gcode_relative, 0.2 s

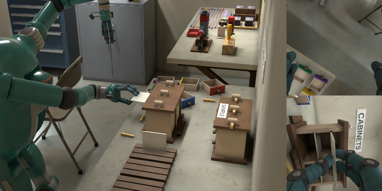R 543 133 110, 96 -28 8, -8 2 100, 0, tips 0 -7 144, 12 7 146, -12 7 146. L 352 465 284, 0 0 -100, -41 91 0, 126, tips 0 75 145, 12 -74 147, -12 -74 147. Base. Camera 763 -1442 885, -10 89 -44, 99 11 -2

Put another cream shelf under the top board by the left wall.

T1 G91 G1 X4.7 Y0.5 Z-0.4 A0.0 B0.0 C0.0 S0.3
